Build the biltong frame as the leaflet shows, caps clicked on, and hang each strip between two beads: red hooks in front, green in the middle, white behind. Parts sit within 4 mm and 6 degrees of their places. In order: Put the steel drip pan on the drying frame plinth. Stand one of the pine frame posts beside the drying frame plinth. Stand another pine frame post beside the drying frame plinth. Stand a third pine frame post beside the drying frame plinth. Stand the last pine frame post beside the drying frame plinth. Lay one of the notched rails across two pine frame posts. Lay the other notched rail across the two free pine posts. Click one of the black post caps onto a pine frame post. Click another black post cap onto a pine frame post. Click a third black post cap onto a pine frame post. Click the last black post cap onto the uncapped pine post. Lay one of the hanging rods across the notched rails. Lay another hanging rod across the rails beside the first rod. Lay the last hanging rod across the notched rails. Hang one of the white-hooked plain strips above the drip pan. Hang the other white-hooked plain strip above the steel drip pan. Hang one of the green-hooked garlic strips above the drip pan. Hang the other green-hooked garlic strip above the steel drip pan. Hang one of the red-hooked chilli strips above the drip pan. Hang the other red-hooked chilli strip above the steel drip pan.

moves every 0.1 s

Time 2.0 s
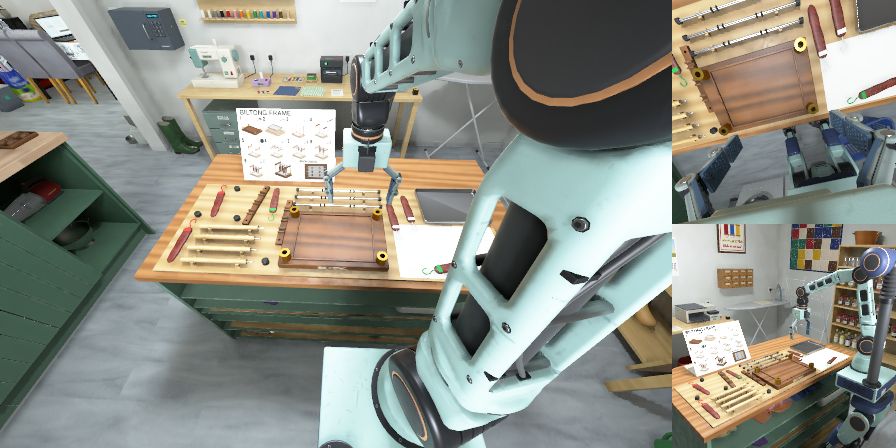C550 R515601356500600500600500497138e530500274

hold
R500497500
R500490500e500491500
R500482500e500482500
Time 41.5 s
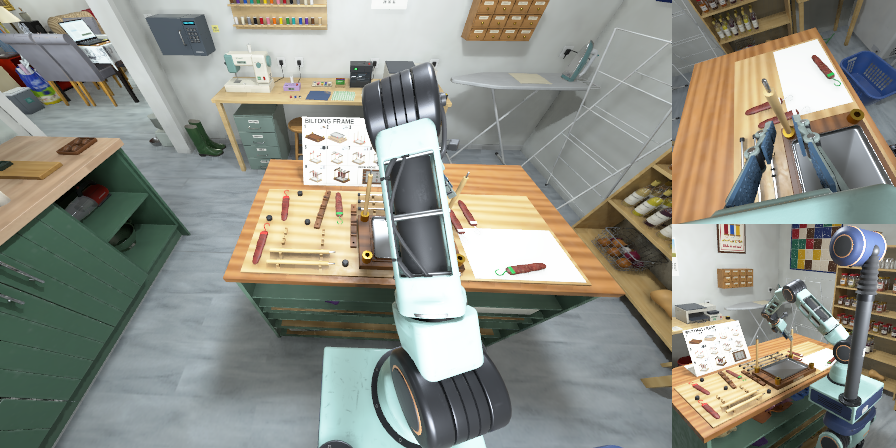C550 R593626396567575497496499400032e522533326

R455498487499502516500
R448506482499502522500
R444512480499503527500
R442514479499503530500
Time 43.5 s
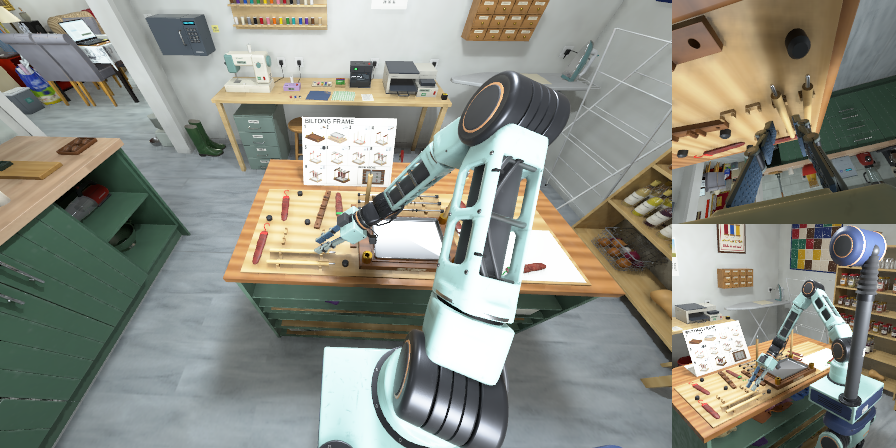C550 R486661363430571502497500400032e558534325

hold
hold
hold
hold
R497503500
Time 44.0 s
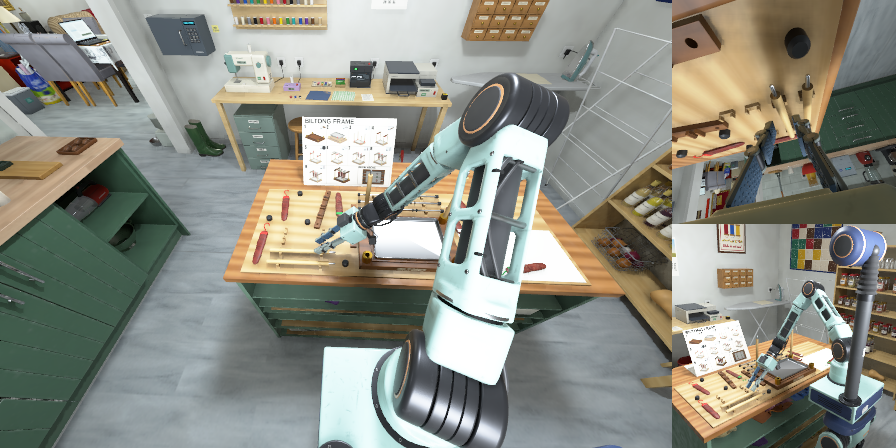C550 R486661363429571502497500400032e558535325

R494506500
R490510500
R487514501501501500500
R486514501
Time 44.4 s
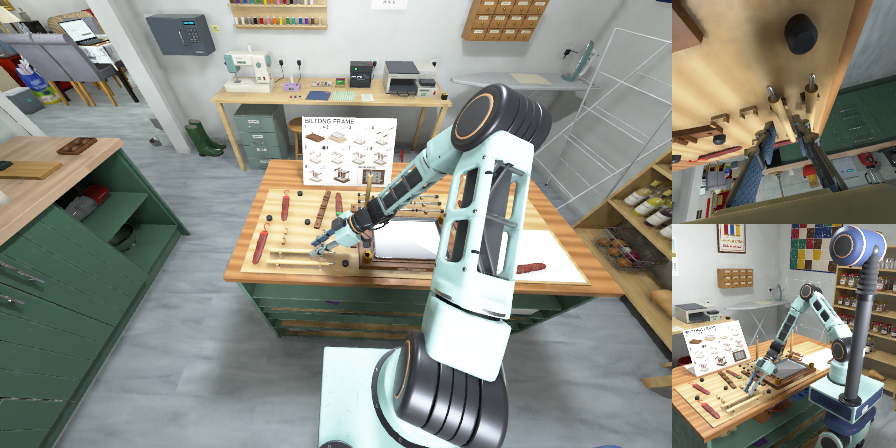C550 R481666363429571503496500400032e558539328

R488512500
R492508500500500500500
R495505500
hold
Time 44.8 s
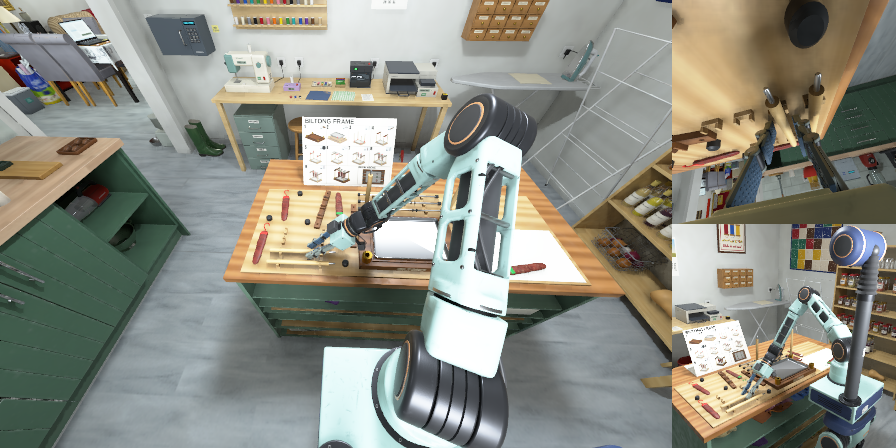C550 R478670363429571503496500400032e558543331

hold
R500500500
R500500500500500500468
hold
R500500500
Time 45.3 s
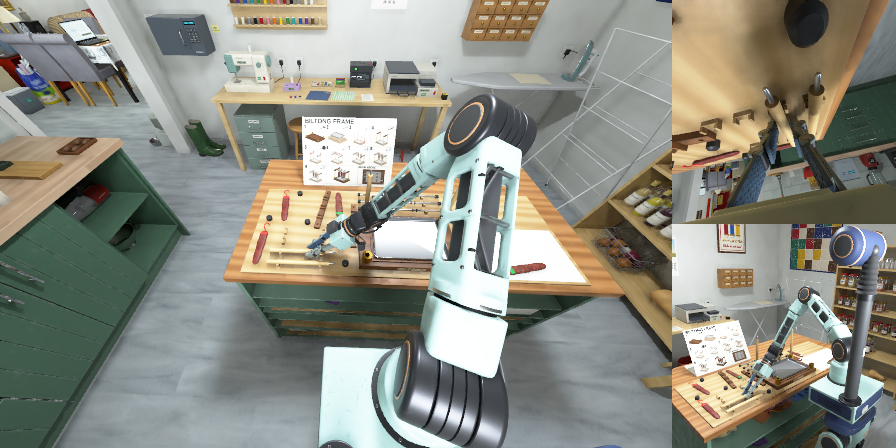C550 R478670363429571503496500400017e558543331

hold
hold
hold
hold
hold
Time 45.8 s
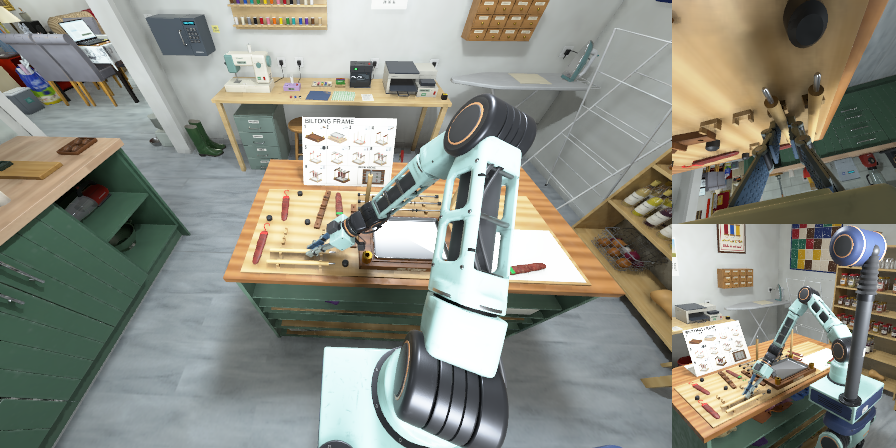C550 R478670363429571503496500400014e558543331

R500496501
R500491501
R502483499500500498500
R505474497499499495500
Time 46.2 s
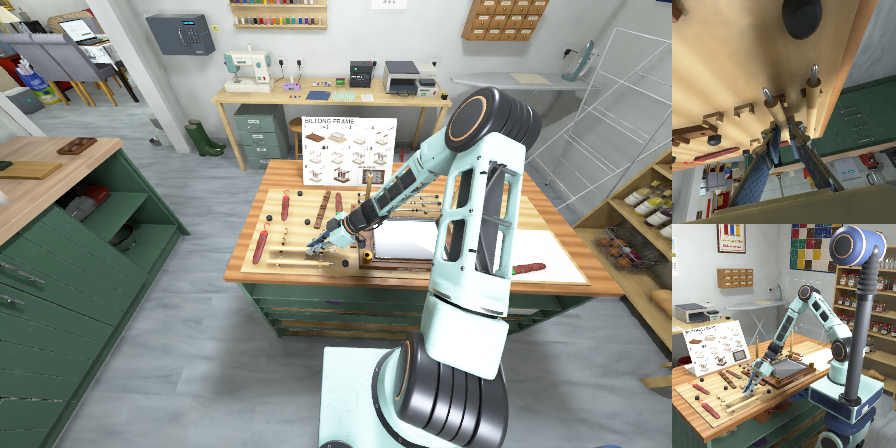C550 R478666363430571503496500400014e556539329

R511464494498499489500
R517457491498498484500
R525454488498497479500
R533455485498495475500
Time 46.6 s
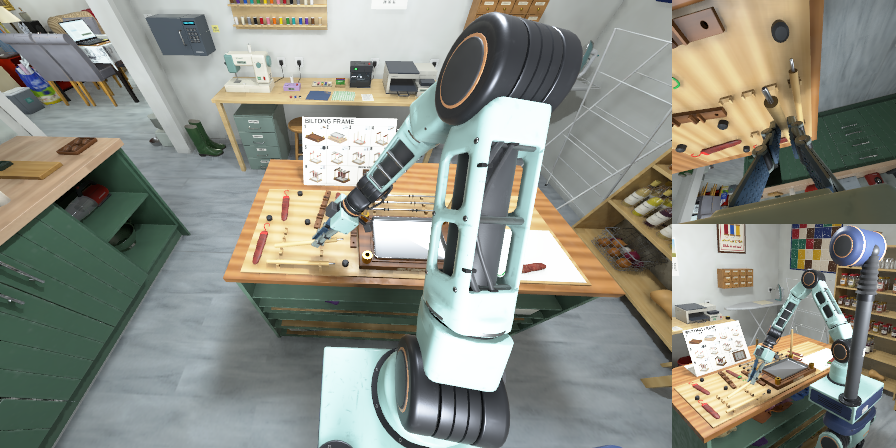C550 R486648359448585500499499400014e538517311

R539458485498494471500
R543460486499493469500
R544465490500492468500
R543471493502492467500
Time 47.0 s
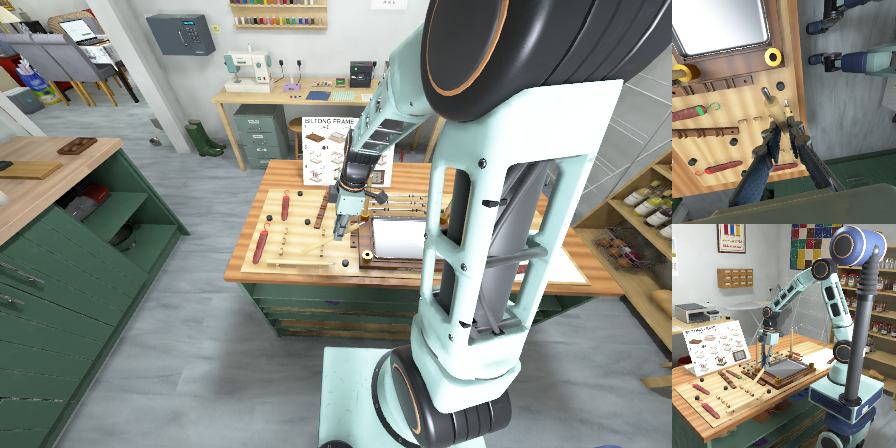C550 R503630353489599497508498400014e526505290

R539476496503492467500
R533480497504493467500
R527485499505494467500
R521489500506494468500
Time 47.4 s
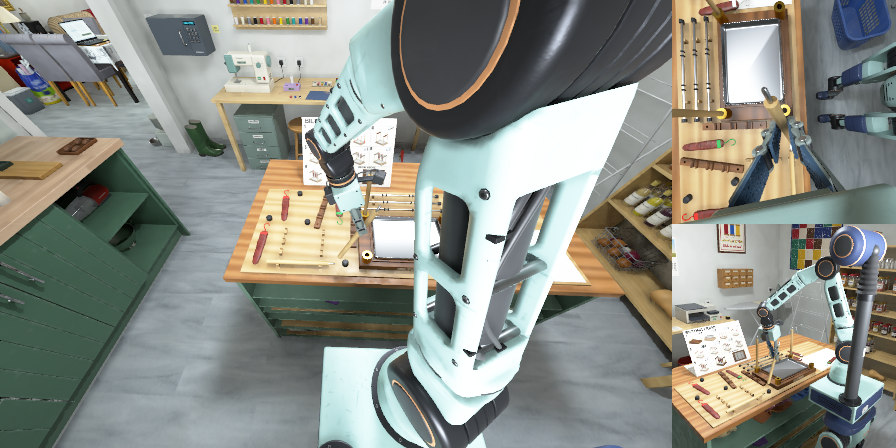C550 R518621351536593504517498402014e520504284

R515493501507495471500
R509496501507496476500
R505499500505497482500
R502500500503499489500
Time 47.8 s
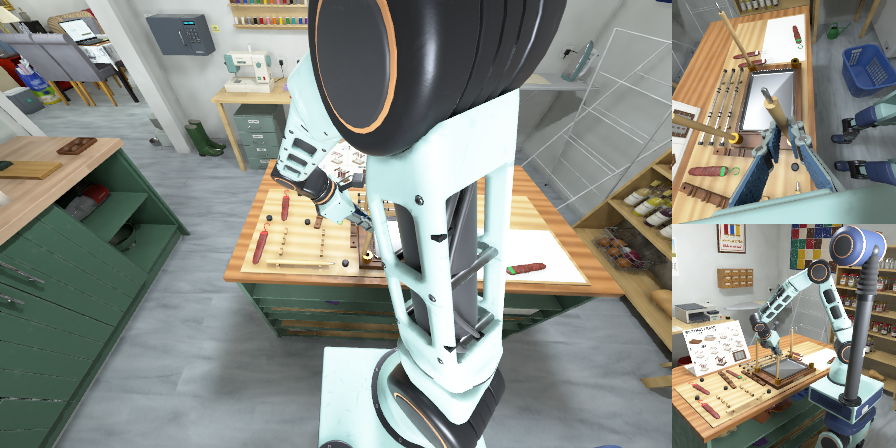C550 R523619352566574515523500403014e510507287

hold
R501500500500500499500
hold
hold
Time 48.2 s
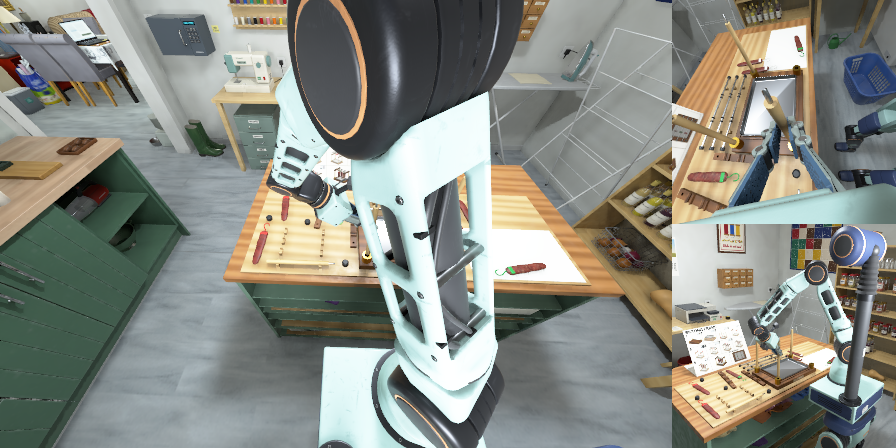C550 R523619352569571516523500403014e508508287

hold
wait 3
R500502500
R501504501
R501505501501500500500
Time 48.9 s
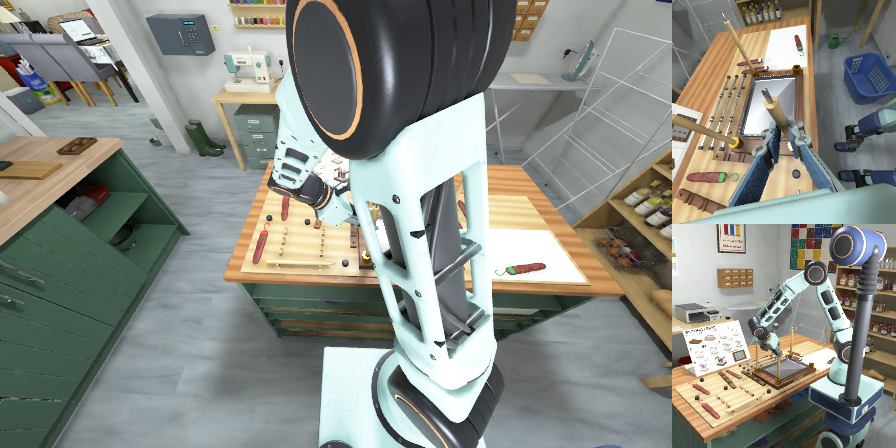C550 R523621352569571516523500403014e508509288

R501505501
R500505500
R500505500
R500505500
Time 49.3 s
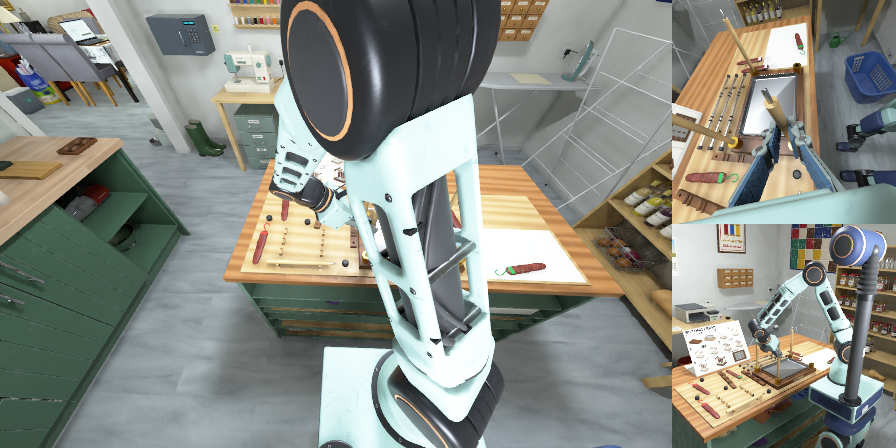C550 R523623352569571517523501403014e507509289

R500505500
R500505500
R500505500
R500506500
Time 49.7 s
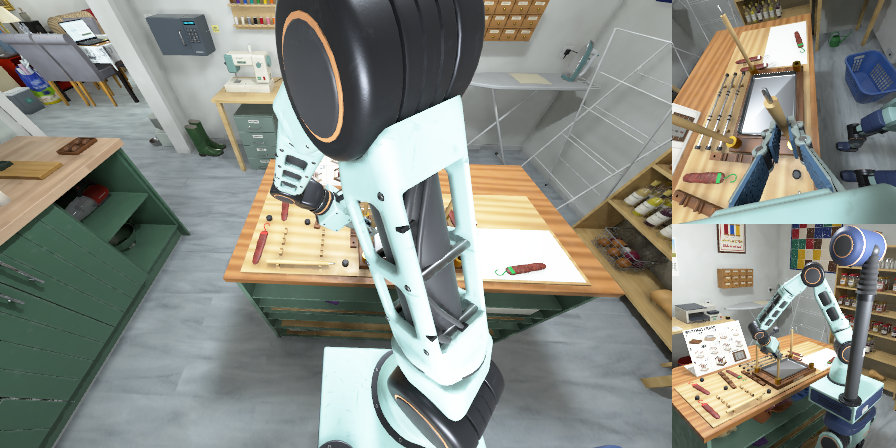C550 R523625352569571517523501403014e506510290

R500506500
R500505500
R500505500
R500505500e501502505
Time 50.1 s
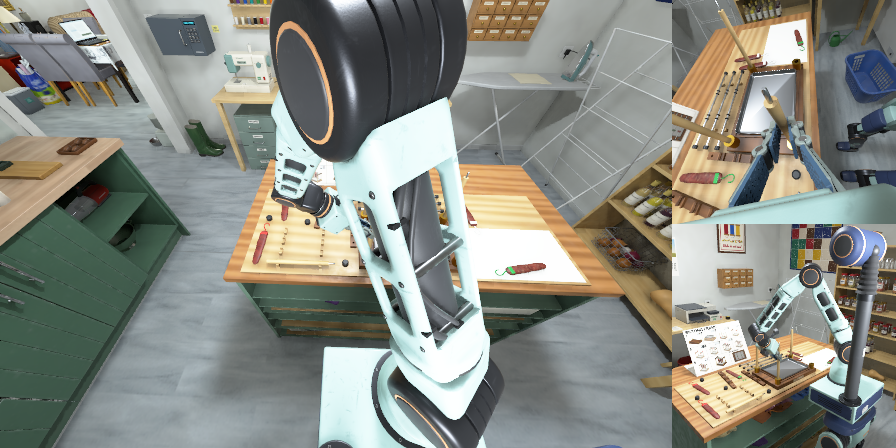C550 R523628352569571517523501403014e504511291

R500505500
R501505500
R500505500
R500505500
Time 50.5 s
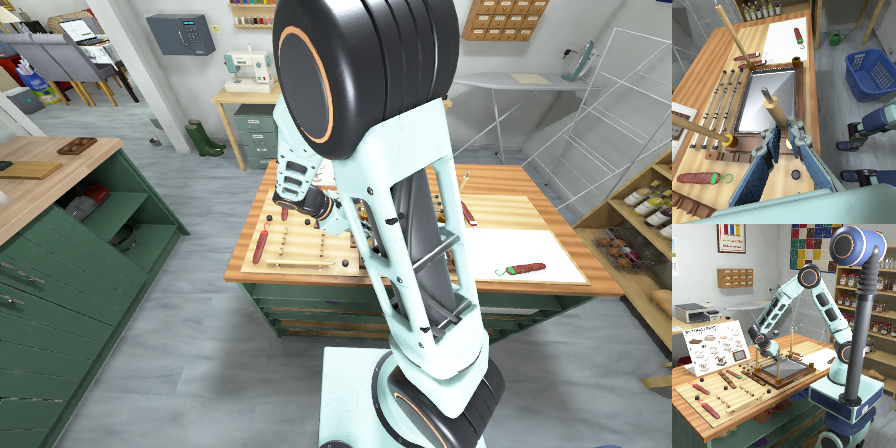C550 R523630352569571517523501403014e504512293

R500505500
R500504500
R500500500
hold
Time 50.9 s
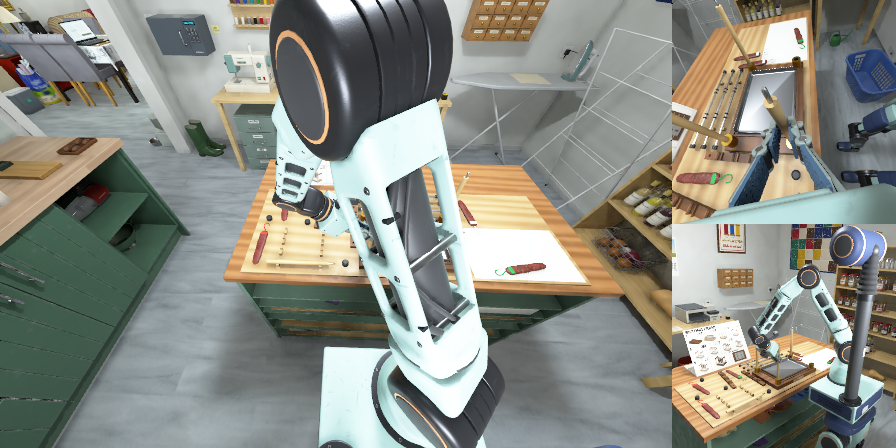C550 R523630352569571517523501403014e504512293

hold
hold
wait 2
R500500500500500500517
hold
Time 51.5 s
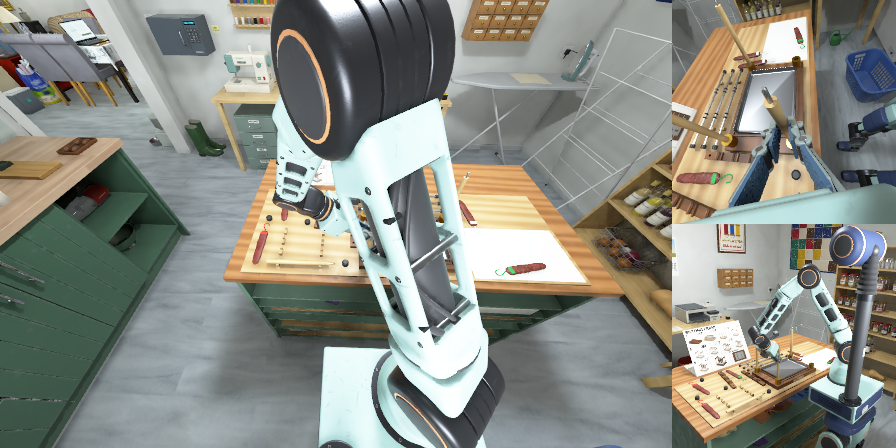C550 R523630352569571517523501403016e504512293

hold
hold
hold
hold
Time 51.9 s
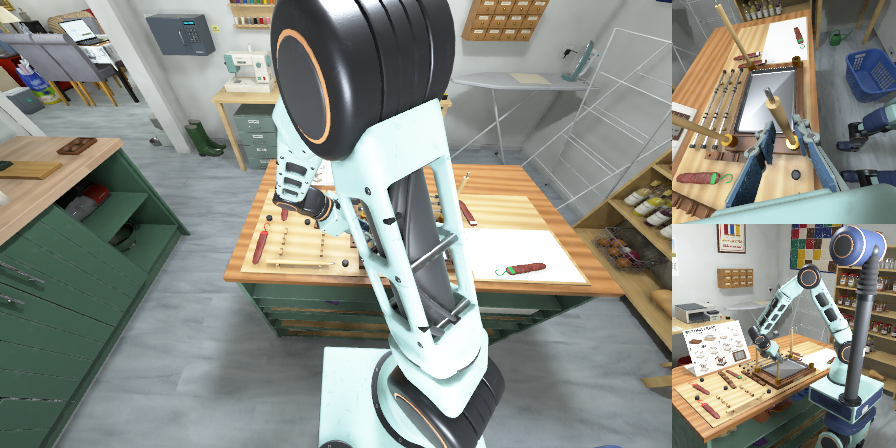C550 R523630352569571517523501403031e504512293

R499499500
R497497499
R493493498
R489489498499500501500
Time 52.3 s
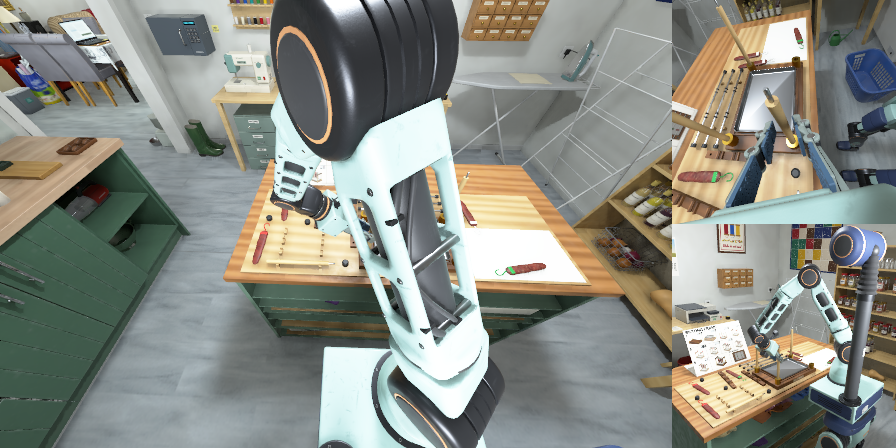C550 R522629351569571517523501403031e504512292

R484490498499501505500
R480494498498502510500
R476503499496504515500
R471514501494506521500
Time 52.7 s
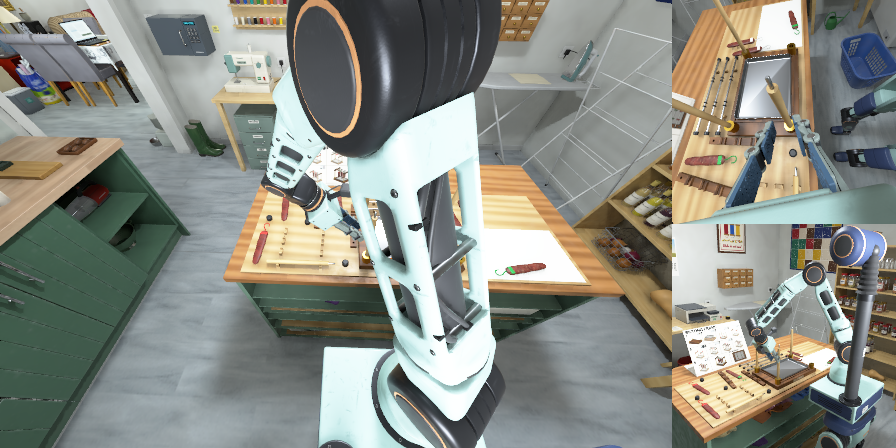C550 R513626351558580512520500402031e508509290

R466523503493507525500
R461529505493507528500
R457534505493508529500
R457535505493509529500
